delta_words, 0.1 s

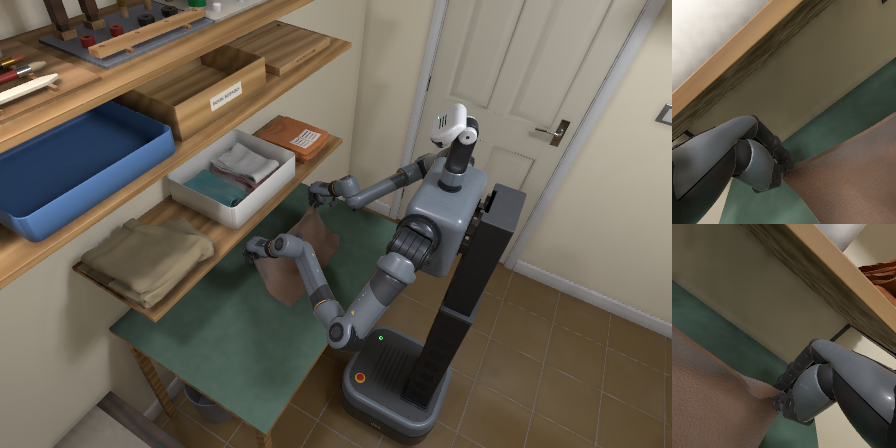R -16 1191 1299, -21 97 14, -81 -25 53, 0, tips 16 33 123, 24 50 125, 6 49 126, -13 48 121. L -208 1180 991, -21 97 13, 85 24 -48, 0, tips 13 -48 120, 24 -48 123, 6 -60 125, -13 -50 121. Base. Camera 1365, 5 71 70, 100 -7 0

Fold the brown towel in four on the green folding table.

R left 5 down 15 away 4 tipaway 1 tipleft 1t505531486i498479490m500488493r500500500 L left 8 down 17 away 4 tipaway 1 tipleft 1t507479489i498515492m500510495r500500500 B500500500
